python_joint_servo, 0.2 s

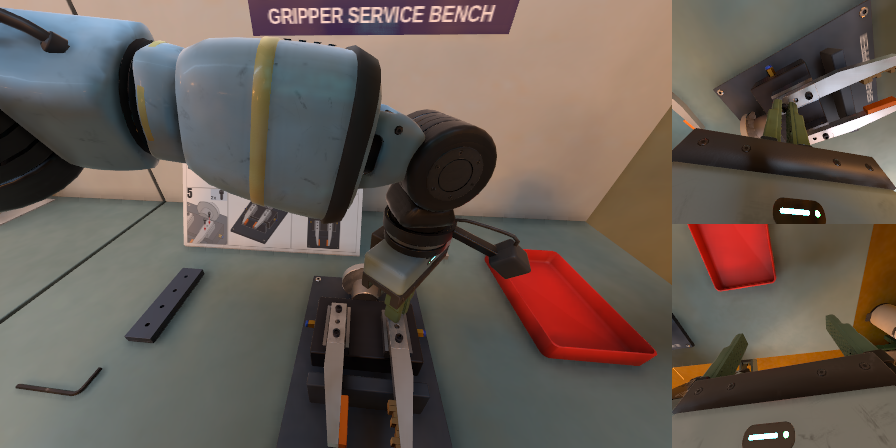R joints 52 117 0 115 122 -98 22, 342 -457 187, 0 0 -100, 0 -100 0, 110. L joints 154 -1 -105 90 123 -77 128, 424 -83 94, 0 0 -100, -71 71 0, 8. Torso joints 335. Base. Head 0 35. Camera 225 0 373, 82 0 -57, 0 -100 0
right.servo_j([0.910, 2.038, -0.002, 2.008, 2.133, -1.704, 0.392])
right.gripper.move(0.110)
left.servo_j([2.681, -0.025, -1.826, 1.565, 2.142, -1.344, 2.236])
left.gripper.move(0.008)
torso.move(0.335)
base.move(0.000, 0.000, 0.000)
head.move(0.002, 0.612)

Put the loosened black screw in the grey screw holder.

right.servo_j([0.911, 2.038, -0.002, 2.009, 2.133, -1.704, 0.392])
left.servo_j([2.753, -0.046, -1.906, 1.567, 2.230, -1.276, 2.694])
left.gripper.move(0.000)
